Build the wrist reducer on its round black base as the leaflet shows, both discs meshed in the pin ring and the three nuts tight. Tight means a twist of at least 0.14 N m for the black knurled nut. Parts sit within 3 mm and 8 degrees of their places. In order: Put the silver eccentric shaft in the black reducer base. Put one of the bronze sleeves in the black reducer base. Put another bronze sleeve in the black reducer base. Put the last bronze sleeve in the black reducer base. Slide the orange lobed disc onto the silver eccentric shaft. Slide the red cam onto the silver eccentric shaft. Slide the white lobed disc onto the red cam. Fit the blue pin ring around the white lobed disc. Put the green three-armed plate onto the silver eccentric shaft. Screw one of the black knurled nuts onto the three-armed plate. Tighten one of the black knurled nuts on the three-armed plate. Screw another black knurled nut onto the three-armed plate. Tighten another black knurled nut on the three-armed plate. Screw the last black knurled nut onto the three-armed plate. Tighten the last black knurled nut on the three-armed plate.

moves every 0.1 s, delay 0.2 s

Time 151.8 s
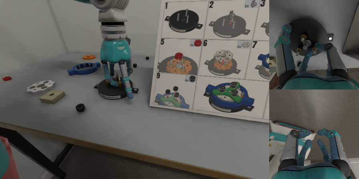C534 R555642124500600500412500452030t500478623i521500623m500522623r479500623e589525132 L488540318502600500588499548007t500511623i576500621m500491623r420500621e419471336 E534534

Lt500504500m500496500
Lt500506500i509500495m500493500r492500495
Lt500503500i514500492r492500494
Lr493500495
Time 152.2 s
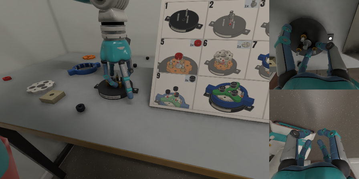C534 R555642124500600500412500452030t500478623i521500623m500522623r479500623e589525132 L488540318502600500588499548014t500515623i576500621m500488623r419500620e419471336 E534534

Li512500492r491500493
Li508500494r491500492
Lr493500494
Li503500497
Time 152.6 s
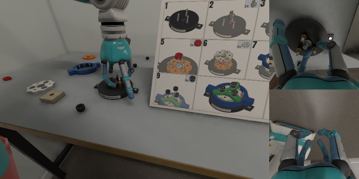C534 R555642124500600500412500452030t500478623i521500623m500522623r479500623e589525132 L488540318502600500588499548022t500518623i590500613m500482623r412500615e419471336 E534534

Lr497500497
hold
L500498500i501500500
L500491500
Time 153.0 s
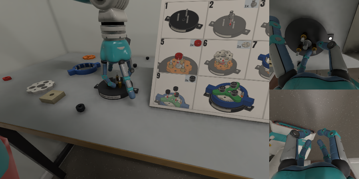C534 R555642124500600500412500452030t500478623i521500623m500522623r479500623e589525132 L488540318502600500588499548023t500518623i595500609m500482624r408500612e419471336 E534534

L499481500
L498469501500499500500
L493463504500497500500
L477470515500490500500
